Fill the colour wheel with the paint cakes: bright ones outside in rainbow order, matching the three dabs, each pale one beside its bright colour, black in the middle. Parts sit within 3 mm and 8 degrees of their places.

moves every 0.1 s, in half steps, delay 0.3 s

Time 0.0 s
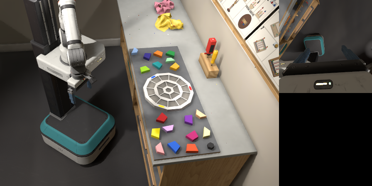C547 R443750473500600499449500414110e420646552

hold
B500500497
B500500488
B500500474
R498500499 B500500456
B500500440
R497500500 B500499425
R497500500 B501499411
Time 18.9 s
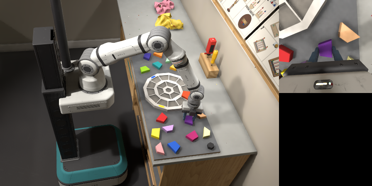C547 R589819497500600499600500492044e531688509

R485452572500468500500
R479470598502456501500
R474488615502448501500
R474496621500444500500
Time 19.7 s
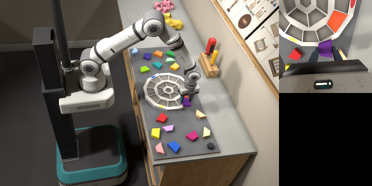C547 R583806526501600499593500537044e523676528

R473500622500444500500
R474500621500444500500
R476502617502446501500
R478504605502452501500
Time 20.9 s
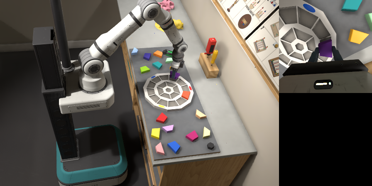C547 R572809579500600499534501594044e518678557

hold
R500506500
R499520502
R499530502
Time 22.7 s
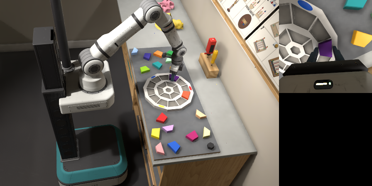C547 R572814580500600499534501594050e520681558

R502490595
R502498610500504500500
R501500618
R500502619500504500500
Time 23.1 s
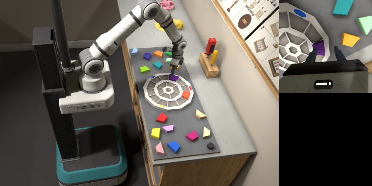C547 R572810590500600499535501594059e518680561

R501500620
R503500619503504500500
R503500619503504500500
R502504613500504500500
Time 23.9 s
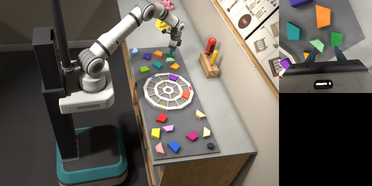C547 R573810639500600499540501592059e515701587

R501512514
R500506503
hold
hold
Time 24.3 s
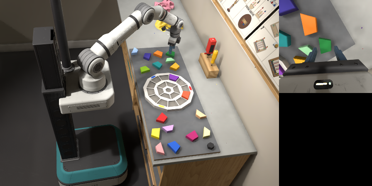C547 R573813647500600499540501592059e515708591

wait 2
R498514499
R497526497
R497530497
R500520500500500500460
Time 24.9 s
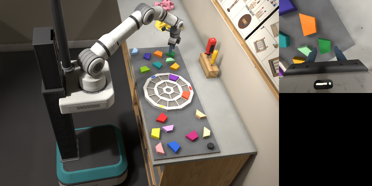C547 R573814647500600500540500592059e516708591

R500512500500500500460
R500506500500500500460
R500502500500500500460
R498500499500500500460
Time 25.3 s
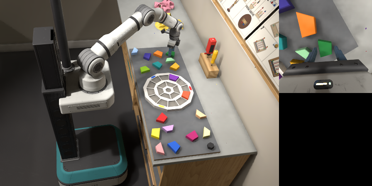C547 R573818646500600500540500592059e516710592

R498500499500500500490
R498500499500500500490
R500500500500500500490
hold
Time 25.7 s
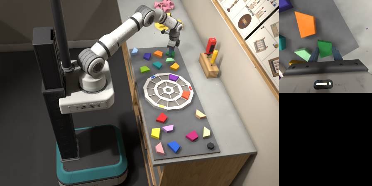C547 R573819646500600500540500592044e516711592

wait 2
R500482500
R498462496500502500500
R493444481500506500500
R483444456500512500500
R471456424500522500500
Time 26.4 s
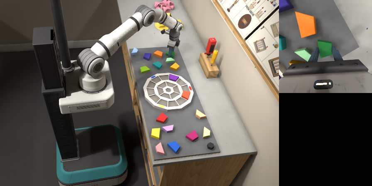C547 R573817646500600500540500592044e516709592

R460472396500530500500
R452486379498534499500
R450494372497536500500
R448498370499536502500
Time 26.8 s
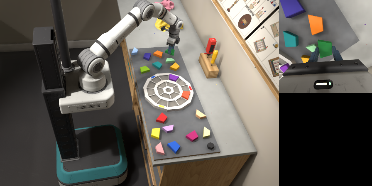C547 R569808636500600500550500586044e512692584

R450498372499536502500
R448498370499536502500
R448498370500536500500
R450498369500536500500
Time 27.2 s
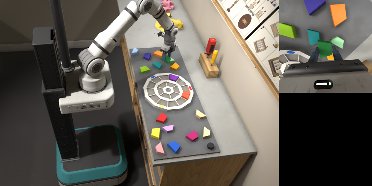C547 R560807613500600500568500573044e510680574

R451498370497536500500
R450498372497538500500
R450498375499538502500
R452500379500534500500
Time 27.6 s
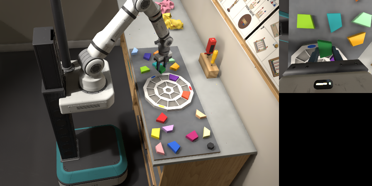C547 R550807587501600501584499554044e507670561

R458502390499530502500
R468508414497524500500
R477510441497518500500
R488512468
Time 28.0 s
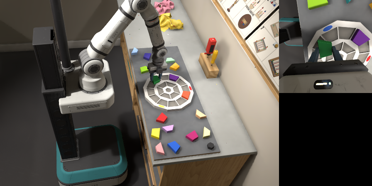C547 R539807559500600500596499528044e505662545

R496508486500504500500
R500504497
hold
R500500500
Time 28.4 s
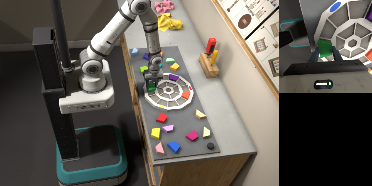C547 R535809548500600499598500518044e506662541

hold
hold
R500514500
R501528498
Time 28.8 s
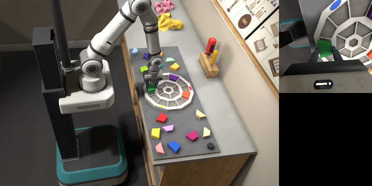C547 R535809548500600500598500517044e506662541

R501534498
R501528498500500500510
R500518500500500500506
R500512500
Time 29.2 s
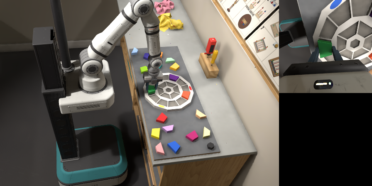C547 R535814548500600499598500517044e510666542

hold
R500502500
R498500499
hold
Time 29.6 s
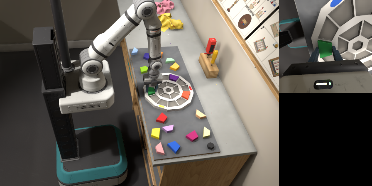C547 R535817548500600500598500517046e513668543

hold
hold
hold
R500484500
R500468497
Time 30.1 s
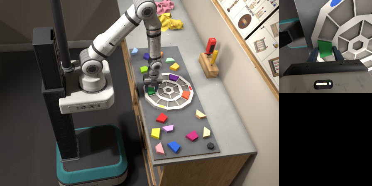C547 R535817548500600499598500517050e513668543

R501464480500502500500
R502472454500504500509
R506484420500508500500
R508490393500512500500
R508494375500514500500
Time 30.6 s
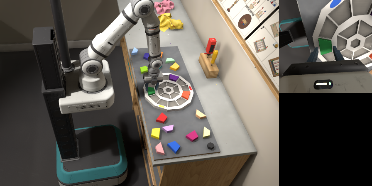C547 R535812546500600499599500517050e509664541

R509498368500516500500
R507500363500516500500
R509500362498516499500
R510500360497516500500
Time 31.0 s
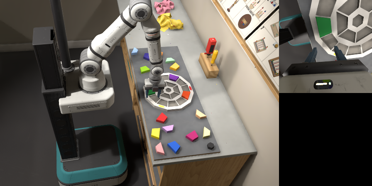C547 R536809527500600500600500510059e508662527

R510500363497516500500
R509502370499514502500
R509506383500514500500
R508514409498510499500
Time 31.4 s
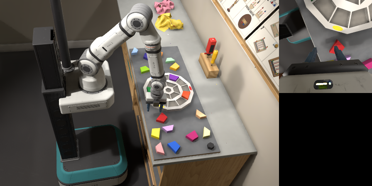C547 R538809496500600500600500497059e507664504

R505518436497506500500
R503518466497504500500
R502514483
hold
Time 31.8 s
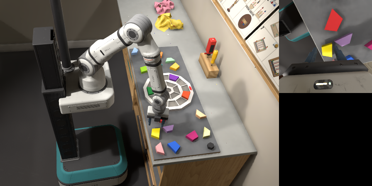C547 R540811474500600500599500489059e506668492

hold
hold
R500516500
R500530500
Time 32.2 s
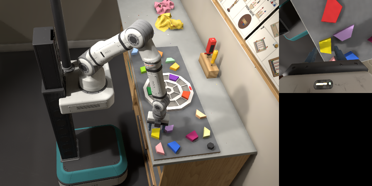C547 R540813471500600499599500487059e507670491

R500532500
R500522500500500500460
R500512500500500500460
R500506500500500500460
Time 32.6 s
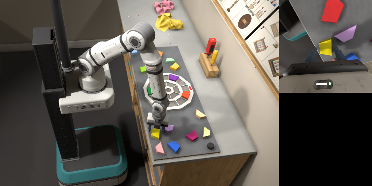C547 R540818471500600499599500487059e510673489

R501500498500500500460
R500500500500500500490
R500500500500500500490
R500500500500500500490
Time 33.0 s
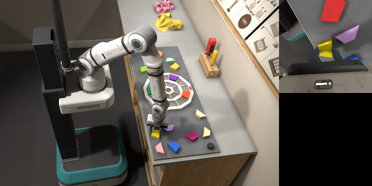C547 R540820471500600499599500487044e511674488

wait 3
R500482500
R500462503500502500500
R504444520500516500500
R507442541500536500500
R515454571500566500500
R521472595500588500500
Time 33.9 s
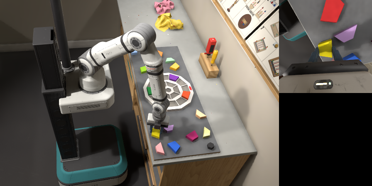C547 R540816471500600499599500487044e509672490

R525488612500602500500
R528496617500610500500
R528500620501614498500
R528502620501612498500
